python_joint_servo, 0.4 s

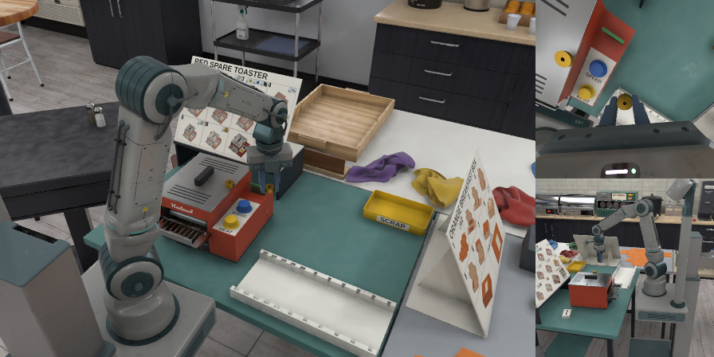R joints 39 10 21 113 -5 57 -50, 450 -146 215, 0 0 -100, 56 -83 0, 25. Torso joints 440. Base. Camera -420 -522 913, 75 33 -58, 40 -92 0
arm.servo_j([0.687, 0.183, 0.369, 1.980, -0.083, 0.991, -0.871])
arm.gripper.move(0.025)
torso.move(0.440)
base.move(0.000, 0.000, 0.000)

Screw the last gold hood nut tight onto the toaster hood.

arm.servo_j([0.565, 0.128, 0.477, 2.006, -0.077, 1.025, -0.952])
arm.gripper.move(0.016)
